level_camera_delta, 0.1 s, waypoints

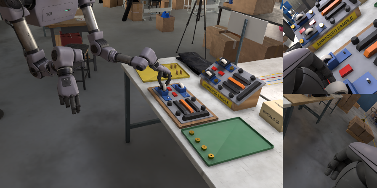R -264 559 831, 0 100 0, 36 0 -93, 29, tips 15 25 124, 22 69 125, 5 69 125, -11 40 66, -27 38 60. L 152 681 1292, 3 100 0, -94 3 -33, 16, tips 15 -30 124, 22 -62 125, 5 -61 126, -12 -43 55, -28 -40 50. Base. Camera 773, 1 50 86, 100 -2 0

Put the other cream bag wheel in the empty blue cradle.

R500499501500500500501t500500500i500500500m500499500r500500499l500500499 L500516500500500500485t502480494i499510496m500511496r500500500l500501500 B500500500
